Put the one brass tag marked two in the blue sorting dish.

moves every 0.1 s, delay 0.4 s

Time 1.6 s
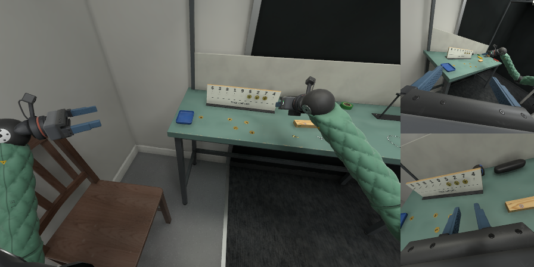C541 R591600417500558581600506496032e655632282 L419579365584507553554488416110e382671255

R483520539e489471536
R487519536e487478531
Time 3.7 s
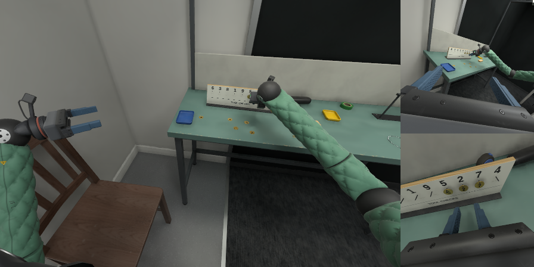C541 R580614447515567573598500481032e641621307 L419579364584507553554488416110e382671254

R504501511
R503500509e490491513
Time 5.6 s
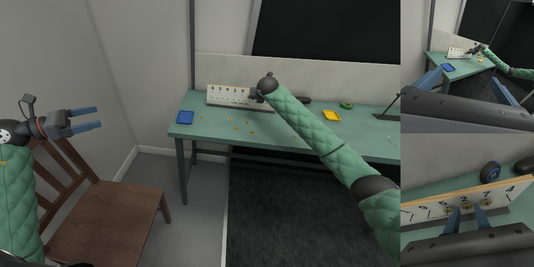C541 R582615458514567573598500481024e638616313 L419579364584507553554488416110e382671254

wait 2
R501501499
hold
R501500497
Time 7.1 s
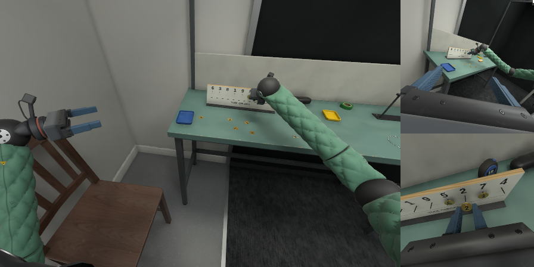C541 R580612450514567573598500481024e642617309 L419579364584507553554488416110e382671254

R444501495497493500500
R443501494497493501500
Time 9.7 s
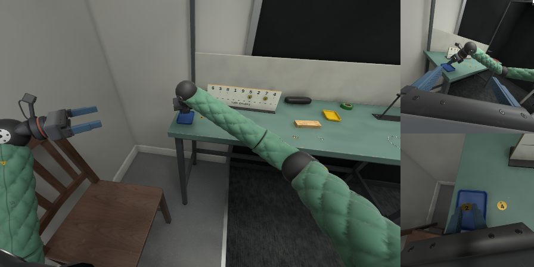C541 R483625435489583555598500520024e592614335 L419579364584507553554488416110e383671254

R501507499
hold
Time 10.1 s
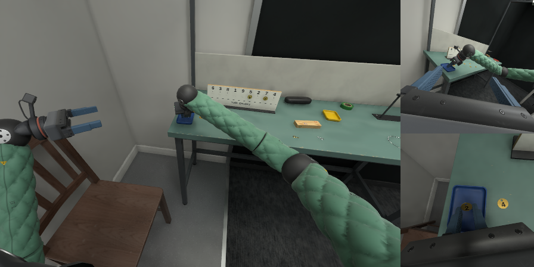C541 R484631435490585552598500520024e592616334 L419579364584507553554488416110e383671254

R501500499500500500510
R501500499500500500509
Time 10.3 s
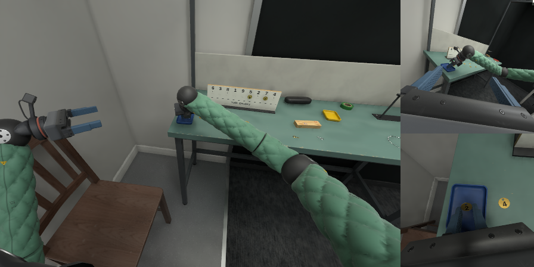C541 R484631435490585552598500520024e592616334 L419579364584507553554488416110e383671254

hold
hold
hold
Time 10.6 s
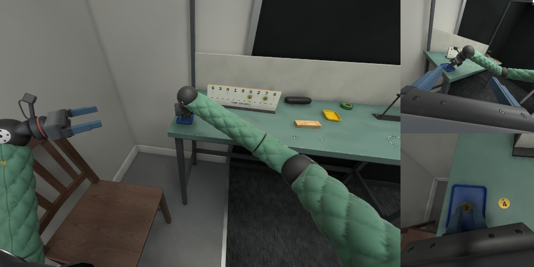C541 R484631435490585552598500520024e592616334 L419579364584507553554488416110e383671254

hold
R501491497
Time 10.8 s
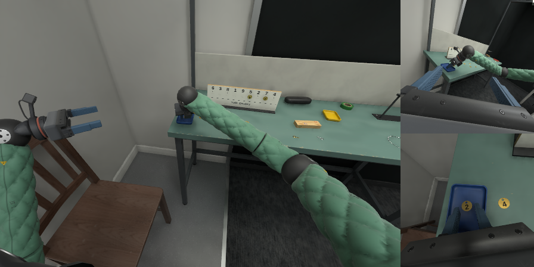C541 R484631435490585552598500520033e592616334 L419579364584507553554488416110e383671254

R501482494
R503472489502500501500
R504466484503500501500e497494504
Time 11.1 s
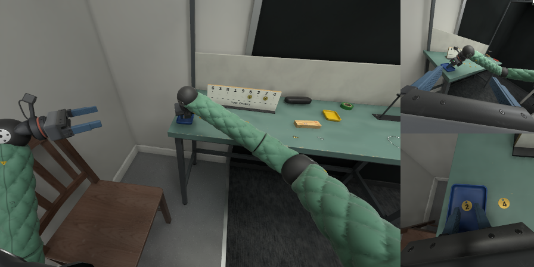C541 R484631435490585552598500520033e592616334 L419579364584507553554488416110e383671254

R506461477507500502500
R505460473510500502500
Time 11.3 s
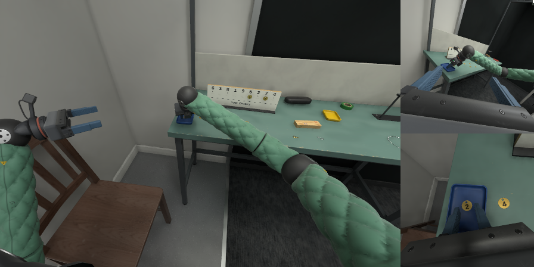C541 R484629434490585552598500520033e592615334 L419580364584507553554488416110e383671254

R506463472511500502500
R505467475509500502500
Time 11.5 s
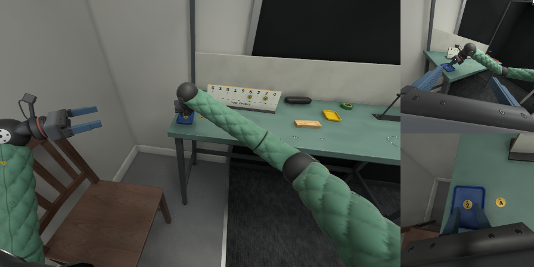C541 R485623432489584554598500520033e594614334 L419580364584507553554488416110e383671254

R504475481507500502500
R503483487505500501500
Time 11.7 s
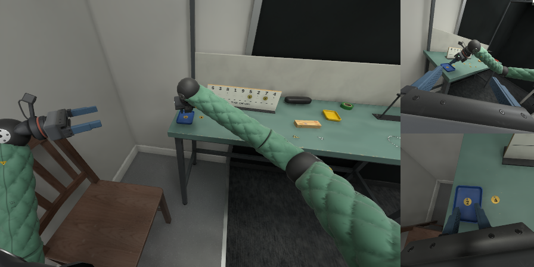C541 R486615427488581558598500520033e598613334 L419579364584507553554488416110e382671254

R502492493
R501497497
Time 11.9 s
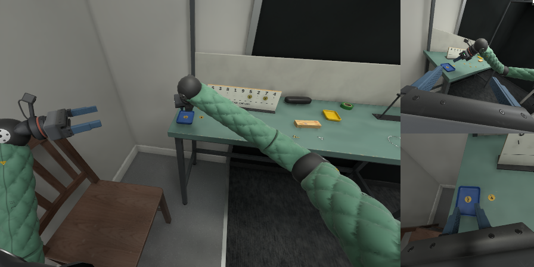C541 R487607422487576564598500520033e601613333 L419579364584507553554488416110e382671254

hold
hold
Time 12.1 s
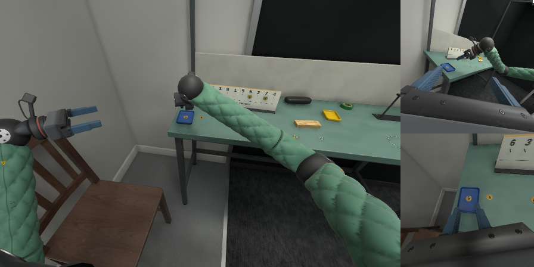C541 R487603419486573567598500520033e603612333 L419579364584507553554488416110e382671254

hold
hold
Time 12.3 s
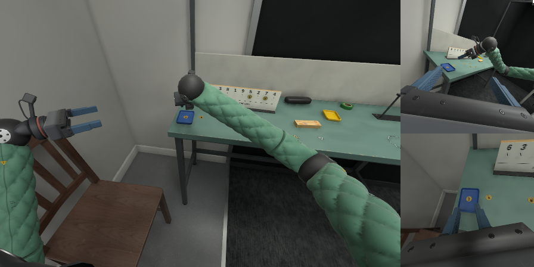C541 R488601418486572568598500520033e604612333 L419579364584507553554488416110e382671254

hold
hold
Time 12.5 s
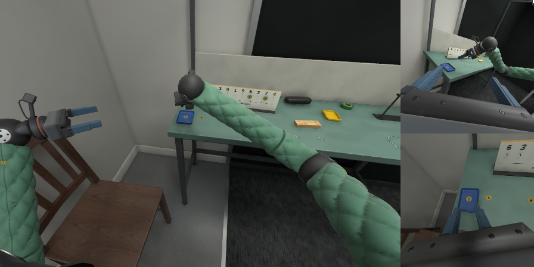C541 R488601418486572568598500520033e604612333 L419579364584507553554488416110e382671254

hold
hold
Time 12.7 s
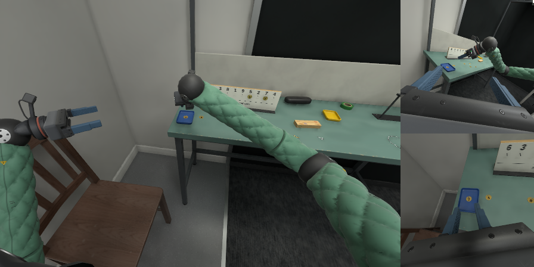C541 R488601418486572568598500520033e604612333 L419579364584507553554488416110e382671254

hold
hold
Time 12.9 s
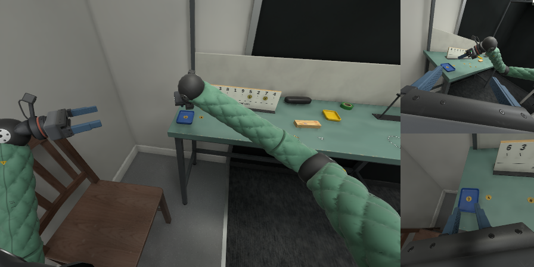C541 R488601418486572568598500520033e603612333 L419579364584507553554488416110e382671254

hold
hold
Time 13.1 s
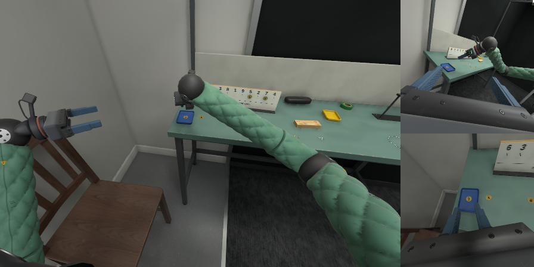C541 R488601418486572568598500520033e604612333 L419579364584507553554488416110e382671254

done
